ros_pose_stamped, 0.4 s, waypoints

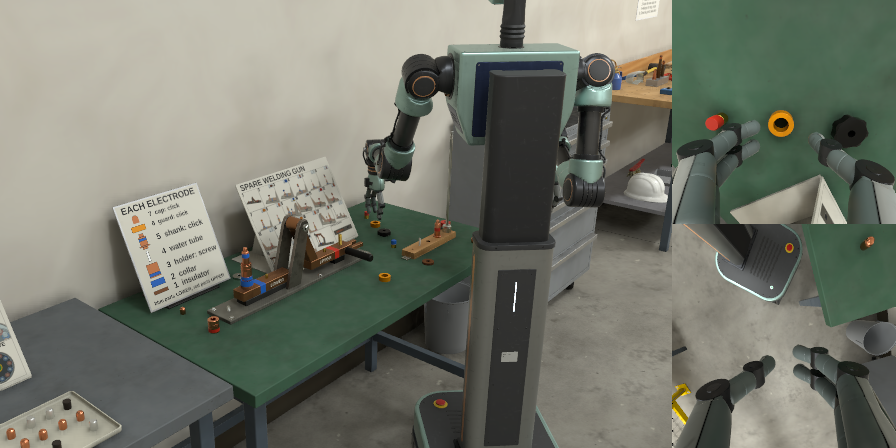R 292 -229 148, -1 0 -100, 87 50 0, 19, tips 0 -18 146, 12 18 147, -12 17 147. L 522 309 57, 0 0 -100, -96 -28 0, 52, tips 0 35 145, 12 -34 146, -12 -34 146. Base. Camera -1873 571 940, 93 -5 -36, -5 -100 -1
right_pose: {position: {x: 0.2921, y: -0.2294, z: 0.1479}, orientation: {x: -0.499, y: -0.866, z: 0.001, w: 0.003}}
right_gripper: {position: 0.0185}
right_thumb: {thumb_x: 0.0000, thumb_y: -0.0182, thumb_z: 0.1458}
right_index: {index_x: 0.0115, index_y: 0.0176, index_z: 0.1469}
right_middle: {middle_x: -0.0115, middle_y: 0.0174, middle_z: 0.1466}
left_pose: {position: {x: 0.5218, y: 0.3094, z: 0.0566}, orientation: {x: 0.799, y: -0.602, z: 0.001, w: 0.001}}
left_gripper: {position: 0.0521}
left_thumb: {thumb_x: 0.0000, thumb_y: 0.0352, thumb_z: 0.1451}
left_index: {index_x: 0.0115, index_y: -0.0337, index_z: 0.1461}
left_middle: {middle_x: -0.0115, middle_y: -0.0342, middle_z: 0.1461}
base: {forward: 0.0000, left: 0.0000, turn_left: 0.000}

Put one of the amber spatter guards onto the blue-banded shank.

right_pose: {position: {x: 0.2923, y: -0.2294, z: 0.1478}, orientation: {x: -0.499, y: -0.866, z: 0.001, w: 0.003}}
right_gripper: {position: 0.0183}
right_thumb: {thumb_x: 0.0000, thumb_y: -0.0183, thumb_z: 0.1458}
right_index: {index_x: 0.0115, index_y: 0.0183, index_z: 0.1469}
right_middle: {middle_x: -0.0115, middle_y: 0.0175, middle_z: 0.1465}
left_pose: {position: {x: 0.5239, y: 0.3092, z: 0.0180}, orientation: {x: 0.799, y: -0.602, z: 0.001, w: 0.001}}
left_gripper: {position: 0.0525}
left_thumb: {thumb_x: 0.0000, thumb_y: 0.0354, thumb_z: 0.1451}
left_index: {index_x: 0.0115, index_y: -0.0340, index_z: 0.1462}
left_middle: {middle_x: -0.0115, middle_y: -0.0347, middle_z: 0.1461}
